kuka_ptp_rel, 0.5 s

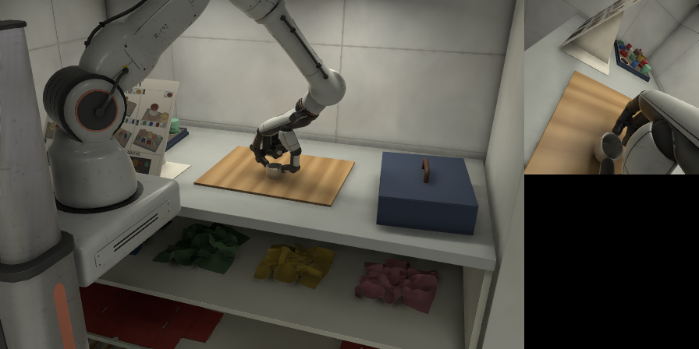R joints 30 46 90 22 74 -153, 594 -155 28, 1 3 -100, 26 97 3, 26, tips 24 33 155, 24 98 157, 9 62 106, -14 57 94, -30 56 84. Torso joints 572. Base. Camera -620 -633 580, 84 36 -40, 39 -92 0

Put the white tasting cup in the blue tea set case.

PTP_REL {A1 -0.97, A2 -1.95, A3 0.57, A4 -0.97, A5 1.30, A6 0.63}
GRIP(9.9)
SET_thumb({thumb_x 0.5, thumb_y 3.5, thumb_z -1.9})
SET_index({index_x 0.5, index_y -1.2, index_z -1.0})
SET_middle({middle_x 0.0, middle_y -0.5, middle_z -8.8})
SET_ring({ring_x 0.2, ring_y -0.1, ring_z -7.4})
SET_little({little_x 0.8, little_y 1.1, little_z -6.2})
